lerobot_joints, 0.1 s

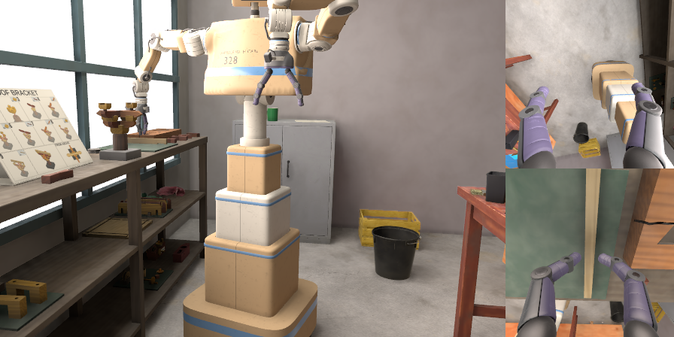R joints 61 115 -143 71 -11 31 -132, -117 -714 888, 0 1 -100, -96 -28 0, 26, tips 0 -22 146, 0 21 146. L joints 110 34 -106 96 -84 15 -120, 410 272 1066, 0 0 -100, 0 -100 0, 126, tips 0 75 146, 0 -74 147. Torso joints 592. Base. Camera 1616 779 1078, -89 -43 -17, -44 90 1
{"right_j1.pos": 60.6, "right_j2.pos": 114.7, "right_j3.pos": -143.4, "right_j4.pos": 70.7, "right_j5.pos": -10.5, "right_j6.pos": 31.1, "right_j7.pos": -131.8, "right_grip.pos": 21, "right_thumb_x.pos": 0.0, "right_thumb_y.pos": -21.7, "right_thumb_z.pos": 146.2, "right_index_x.pos": 0.0, "right_index_y.pos": 21.2, "right_index_z.pos": 146.2, "left_j1.pos": 109.6, "left_j2.pos": 34.2, "left_j3.pos": -105.6, "left_j4.pos": 95.8, "left_j5.pos": -83.6, "left_j6.pos": 15.3, "left_j7.pos": -119.6, "left_grip.pos": 100, "left_thumb_x.pos": 0.0, "left_thumb_y.pos": 74.5, "left_thumb_z.pos": 146.0, "left_index_x.pos": 0.0, "left_index_y.pos": -74.0, "left_index_z.pos": 146.6, "t1.pos": 591.9, "forward.pos": 0.0, "left.pos": 0.0, "turn_left.pos": 0.0}

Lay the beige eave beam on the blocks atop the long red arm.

{"right_j1.pos": 60.4, "right_j2.pos": 114.7, "right_j3.pos": -143.0, "right_j4.pos": 71.1, "right_j5.pos": -10.7, "right_j6.pos": 30.6, "right_j7.pos": -131.6, "right_grip.pos": 21, "right_thumb_x.pos": 0.0, "right_thumb_y.pos": -21.8, "right_thumb_z.pos": 146.2, "right_index_x.pos": 0.0, "right_index_y.pos": 22.0, "right_index_z.pos": 146.8, "left_j1.pos": 109.6, "left_j2.pos": 34.1, "left_j3.pos": -105.6, "left_j4.pos": 95.8, "left_j5.pos": -83.7, "left_j6.pos": 15.3, "left_j7.pos": -119.5, "left_grip.pos": 100, "left_thumb_x.pos": 0.0, "left_thumb_y.pos": 74.5, "left_thumb_z.pos": 146.0, "left_index_x.pos": 0.0, "left_index_y.pos": -74.0, "left_index_z.pos": 146.6, "t1.pos": 591.9, "forward.pos": -0.1, "left.pos": -0.2, "turn_left.pos": 0.0}
